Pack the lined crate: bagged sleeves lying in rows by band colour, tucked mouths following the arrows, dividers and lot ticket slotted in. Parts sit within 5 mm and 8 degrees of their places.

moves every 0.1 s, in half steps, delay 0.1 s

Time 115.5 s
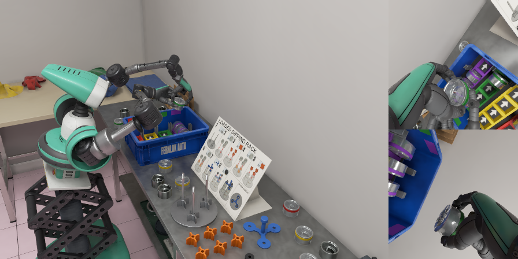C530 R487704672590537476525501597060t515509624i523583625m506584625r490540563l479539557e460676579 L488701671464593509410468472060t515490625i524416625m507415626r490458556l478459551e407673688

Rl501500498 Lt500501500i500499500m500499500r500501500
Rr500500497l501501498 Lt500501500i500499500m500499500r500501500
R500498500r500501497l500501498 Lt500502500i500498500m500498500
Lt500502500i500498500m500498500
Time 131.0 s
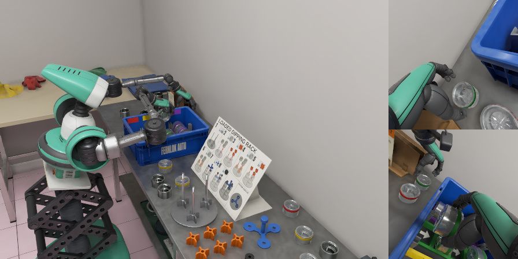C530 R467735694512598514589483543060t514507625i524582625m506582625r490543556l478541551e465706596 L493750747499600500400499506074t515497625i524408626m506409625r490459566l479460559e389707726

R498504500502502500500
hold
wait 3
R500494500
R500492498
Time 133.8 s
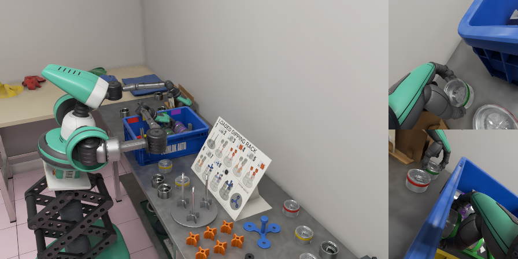C530 R467757696510598518590483541069t514503624i524587625m506587625r490543556l478541551e466716596 L494760746500600500400500506063t515492625i524415626m506413626r490459566l479460559e390712727

Rr500499504l501499506 Lt501482498i499510499m500509498l501500497
R500498500l501499504 L500496500t501481498i499511499m500510498r500500497
R498490500r500500502l501499503 L500488500r500500497l501499498
R498478500t500502500r500500502 L500474498l500500498
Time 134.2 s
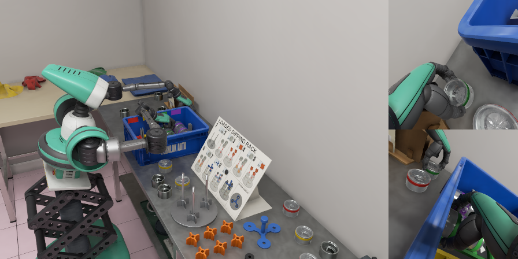C530 R467757696510598518590483541068t515505624i524587625m506587625r490541561l478540557e466716596 L494760746500600500400500506060t515491625i524416625m506415625r490459563l479460557e390712727

R497466497r500500502 L499444496502496502500t500481498r500500497l500500498
R497460495t500498500i500503500m500503500r500500502l500500501 L499418494503492505500
R497464493497500497500t500496500i500504500m500504500r500500502 L501392488506488512500r500500497l500499498e520442476
R498472491494496492500r500500502 L502378484507486516500e534432461
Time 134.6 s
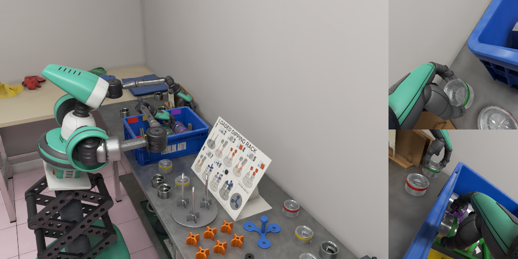C530 R467752696510598518590483541067t515506624i524588625m506588625r490541563l478539558e466714596 L494751746498600501400498503060t515491625i524417625m506415625r491459560l479460554e391707726

R499476485487490487500l501500501 L501372476508484518500e545426447
R501476478478486479500r500500501 L499382467508484518500r499499498l500499498
R500474471472482471500 L496396446507486514500
R499472467467478466500e497454497 L493414424504490509500
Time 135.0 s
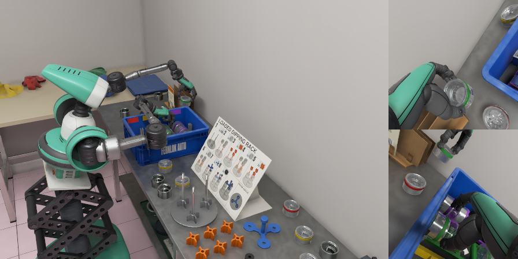C530 R467746692521598507584478550074t515502624i524591625m506591625r490541565l479539560e465707596 L494724740484599505402485491060t515491625i524417625m506415625r490459557l479459552e399691714

R498470463465476465500e495448495 L489432403r500498499
R493470457463476465500 L487444388502498502500
R481472448463476465500 L487452380500500502500
R467474439465476465500 L488452376e491466486
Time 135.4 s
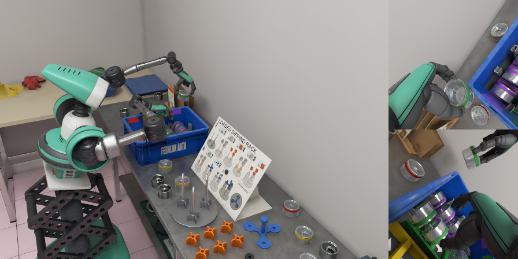C530 R467739683545589488567475570074t515502624i524591625m506591625r490541566l479539560e465697594 L491711720481598507403482487060t515491625i524417625m506415625r490457556l478458551e396683713

R455476428465476465500 L488452376e497462477
R452472425465478465500 L487452378e501462469
R467462439466480468500 L485452379
R491446461470482470500 L487454380
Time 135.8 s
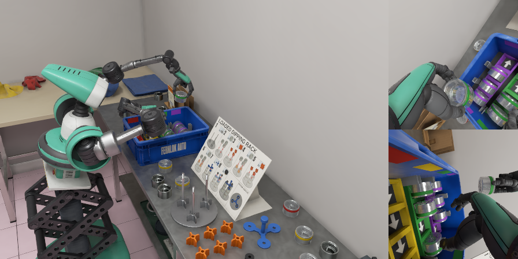C530 R459733669568570478548481586074t515502624i524591625m506591625r490541566l479539560e463688590 L488702694480598507403481487060t515491625i524417625m506415625r490457556l478458551e396676708

R525426487471482473500 L490456385500500502500
R550414507473484475500 L492466393501496504500
R563406519477486476500e486456470 L499486424504490509500
R564408523478486479500e486460472 L508508457505486515500
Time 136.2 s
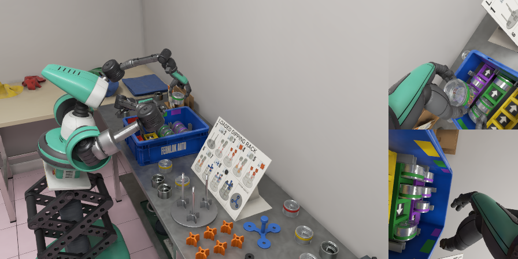C530 R466717667582551475534492594074t515502624i524591625m506591625r490541566l479539560e461679584 L485694672478597507403480485060t515491625i524417625m506415625r490457556l478458551e401671697

R555420521482488481500 L512526491506484518500
R543440516487490485500 L514534509506484518500
R527462508492494490500 L511524515506488512500
R510482502495496495500 L505510507503494507500
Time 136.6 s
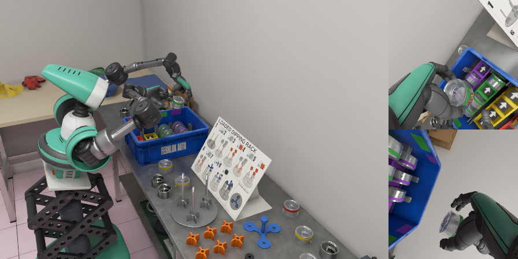C530 R477701670589538476526499597074t515502624i524591625m506591625r490541566l479539560e459675581 L488700670466594508409469473060t515491625i524417625m506415625r490457556l478458551e407674688

R500492500
L496496499502500500500
hold
hold
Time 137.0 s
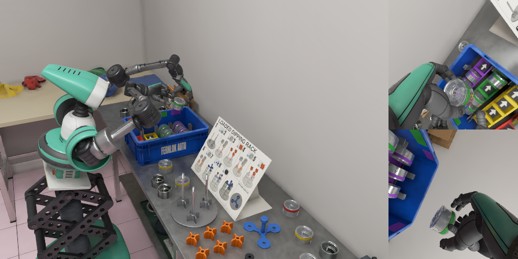C530 R478700670590537477525500597074t515502624i524591625m506591625r490541566l479539560e459674581 L488701670464593509410468472060t515491625i524417625m506415625r490457556l478458551e407674687

hold
hold
R498502500
hold
R498502500 L500498500
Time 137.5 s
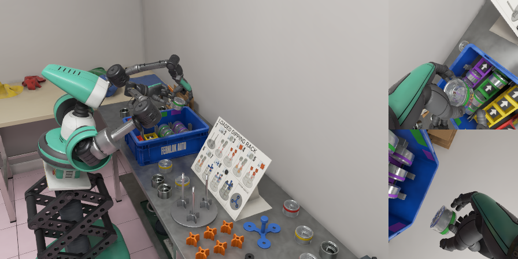C530 R478700670590537477525500597074t515502624i524591625m506591625r490541566l479539560e459674581 L488701670464593509410468471060t515491625i524417625m506415625r490457556l478458551e407674687

hold
hold
L498496500
R504500501 Le495492497
